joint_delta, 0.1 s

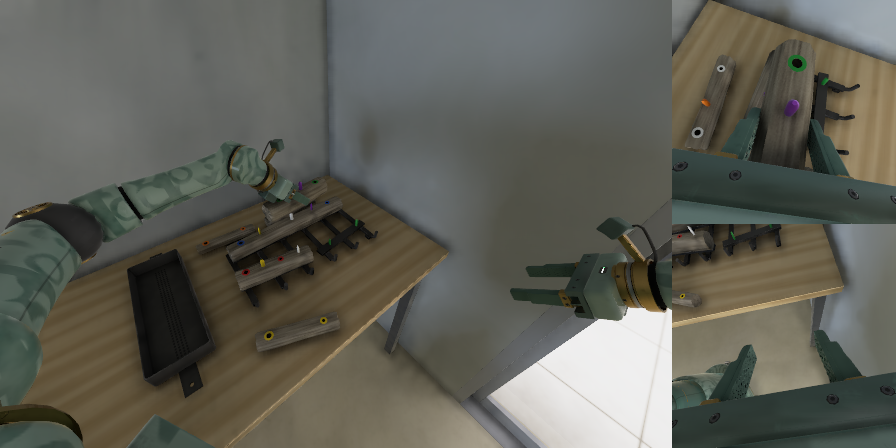R joints 106 64 -114 107 -77 38 -43, 522 -216 193, 34 61 -71, 87 -49 0, 66. L joints 71 55 -65 86 -122 58 -13, 646 321 179, 61 -28 -74, -42 -91 0, 51. Torso joints 332. Base. Head 20 41. Camera 148 29 576, 71 25 -66, 34 -94 0

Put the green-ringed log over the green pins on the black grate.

R500501500501500500499500 L520435485488438518558490 B500500500 E499500
